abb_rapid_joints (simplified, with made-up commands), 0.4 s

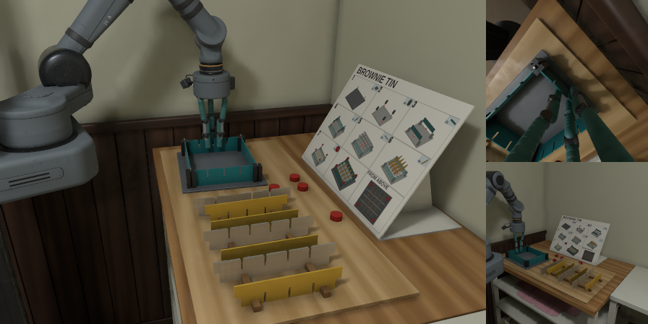R joints -53 60 33 108 -11 45 2, 509 85 49, 0 1 -100, 37 93 0, 22. Torso joints 726. Base. Camera -9 -873 470, 50 77 -41, 84 -54 0
MoveAbsJ [-53.4,60.2,33.2,108.3,-11.2,45.1,2.5], v10, fine, tool0;
g_MoveTo 22.3;
Set_torso [726.3];
Set_base [0.0,0.0,0.0];

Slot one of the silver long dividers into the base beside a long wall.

MoveAbsJ [-52.5,59.3,30.1,108.0,-12.4,49.0,1.5], v50, fine, tool0;
